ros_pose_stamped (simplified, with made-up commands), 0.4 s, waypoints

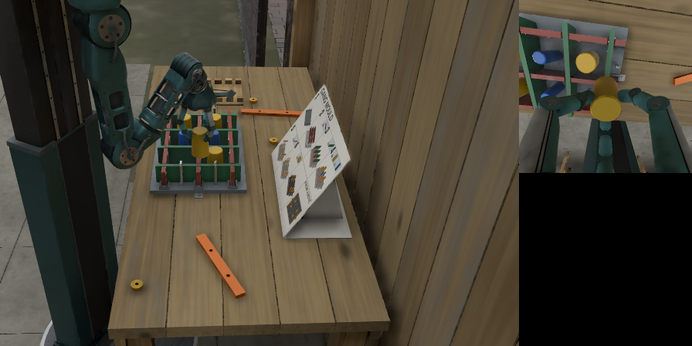R 181 250 186, 1 -1 -100, 9 -100 1, 40, tips 0 -27 152, 25 15 152, -24 14 152. Base. Camera 889 -981 1054, -31 75 -58, 91 41 5
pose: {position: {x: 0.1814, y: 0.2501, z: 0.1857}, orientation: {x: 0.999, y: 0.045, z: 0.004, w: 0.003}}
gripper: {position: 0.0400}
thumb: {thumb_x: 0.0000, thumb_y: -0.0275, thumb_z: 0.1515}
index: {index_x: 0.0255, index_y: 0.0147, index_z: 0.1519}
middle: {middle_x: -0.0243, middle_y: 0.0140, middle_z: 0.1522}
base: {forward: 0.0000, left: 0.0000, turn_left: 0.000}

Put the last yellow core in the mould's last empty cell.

pose: {position: {x: 0.1103, y: 0.2661, z: 0.1313}, orientation: {x: 0.996, y: 0.094, z: 0.000, w: 0.002}}
gripper: {position: 0.0253}
thumb: {thumb_x: 0.0000, thumb_y: -0.0051, thumb_z: 0.1412}
index: {index_x: -0.0046, index_y: -0.0030, index_z: 0.1339}
middle: {middle_x: 0.0061, middle_y: -0.0037, middle_z: 0.1337}
